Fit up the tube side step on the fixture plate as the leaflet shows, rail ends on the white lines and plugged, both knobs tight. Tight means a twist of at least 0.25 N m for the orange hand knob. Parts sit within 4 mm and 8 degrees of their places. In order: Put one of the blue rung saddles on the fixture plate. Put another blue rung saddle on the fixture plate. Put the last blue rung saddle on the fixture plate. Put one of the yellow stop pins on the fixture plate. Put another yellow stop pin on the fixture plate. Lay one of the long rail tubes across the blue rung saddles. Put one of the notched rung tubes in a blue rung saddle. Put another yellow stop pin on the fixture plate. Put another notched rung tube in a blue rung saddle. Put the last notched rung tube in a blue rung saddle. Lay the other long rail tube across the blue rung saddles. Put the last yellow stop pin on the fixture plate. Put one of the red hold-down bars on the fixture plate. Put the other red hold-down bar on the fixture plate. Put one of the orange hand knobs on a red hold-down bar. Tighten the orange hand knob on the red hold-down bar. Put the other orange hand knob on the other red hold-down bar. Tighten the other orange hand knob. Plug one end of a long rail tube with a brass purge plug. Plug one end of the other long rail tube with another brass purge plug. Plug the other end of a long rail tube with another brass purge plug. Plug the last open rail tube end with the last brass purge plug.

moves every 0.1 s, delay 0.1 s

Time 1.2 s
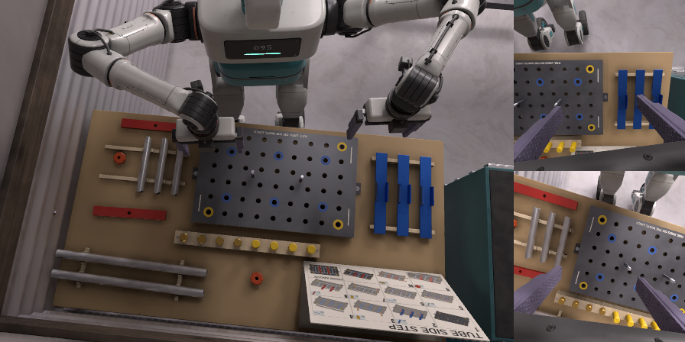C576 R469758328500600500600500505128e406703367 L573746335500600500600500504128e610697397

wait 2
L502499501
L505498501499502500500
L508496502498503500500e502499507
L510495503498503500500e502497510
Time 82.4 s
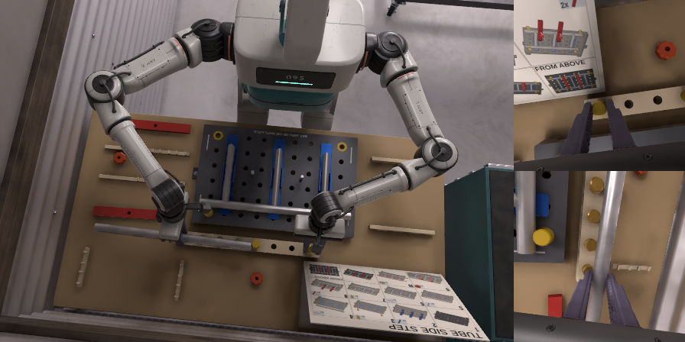C576 R447800278497596471488471405025e404731357 L537810266497594466400500510024e608745320

R543492539505499500500
R543492540505499500500
R543492540505498499500
R542492540505499499500
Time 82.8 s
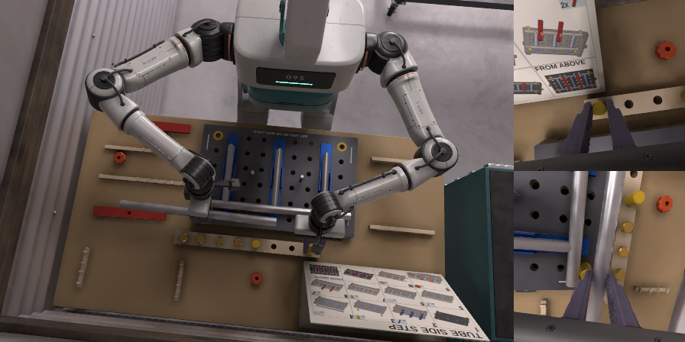C576 R463798293497597477488477403025e407727356 L537810266497594466400500510024e608745320

R543492540505499500500
R543492540505499500500e520485487
R543492540505499499500e522484487
R542492540505499499500e523485487
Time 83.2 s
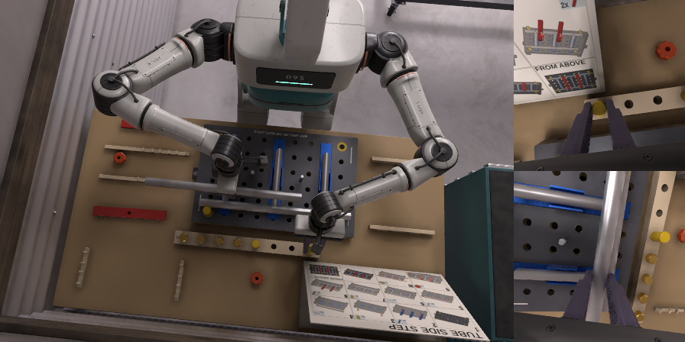C576 R483795312498599485489485402025e415720350 L537810266497594466400500510024e608745320

R542492540505499500500e528486485
R542492540505499500500e532486485
R543492540505499499500e534486486
R543493540505499499500e536487486
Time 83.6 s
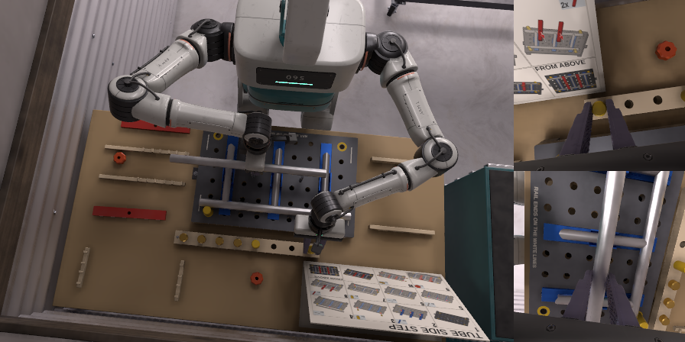C576 R501792329499600492489492401025e428714344 L537810266497594466400500510024e608745320

R542497540505499499500e540488487
R541505538505499499500e541493487
R536514534504499499500e541499487
R525521523503499500500e531505488
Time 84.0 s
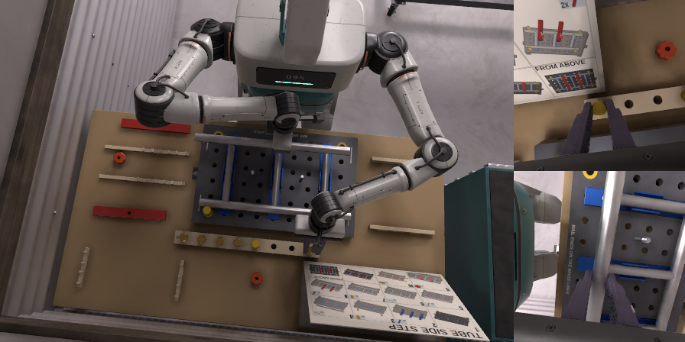C576 R518795346500600498490498401025e445710339 L537810266497594466400500510024e608745320

R513523512502499500500e519508491
R505515504e508506495
Re502502498
hold
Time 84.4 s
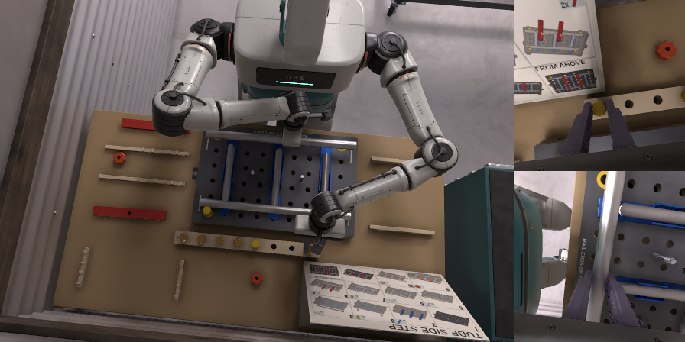C576 R522801349500600500491500400025e450713336 L537810266497594466400500510024e608745320

hold
R500506500
R500515500
R500519501
R500518500
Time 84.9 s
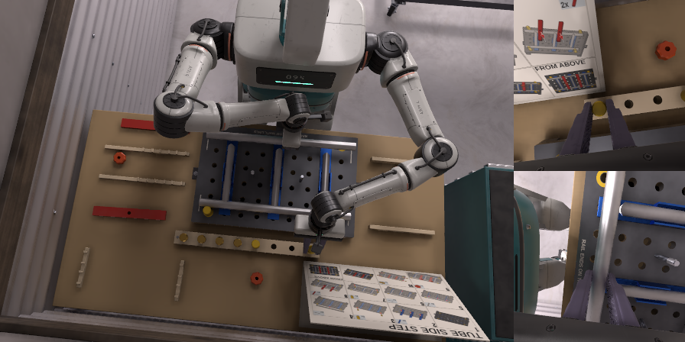C576 R522806348500600500491500400025e452716334 L537810266497594466400500510024e608745320

R499513497
R499507495
R500502492
R500500491
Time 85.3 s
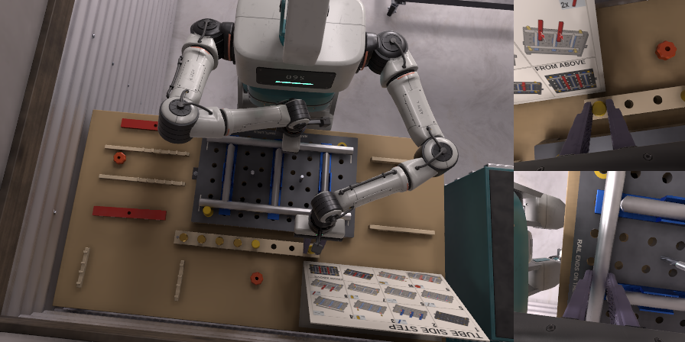C576 R521811347499600500490500400025e453718333 L537810266497594466400500510024e608745320

hold
hold
R500498498
hold
